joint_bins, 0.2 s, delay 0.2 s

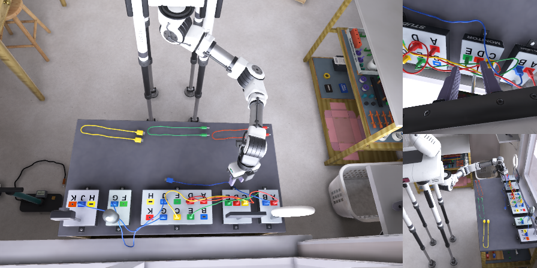R joints -64 74 70 87 -73 -91 -36, 823 212 948, 27 -10 -96, -31 93 -19, 36. Torso joints 667. Base. Camera 1049 -52 1980, -38 13 -92, 8 99 10

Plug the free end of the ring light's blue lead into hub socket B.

140 124 126 129 115 117 82 83 128 128 128 128
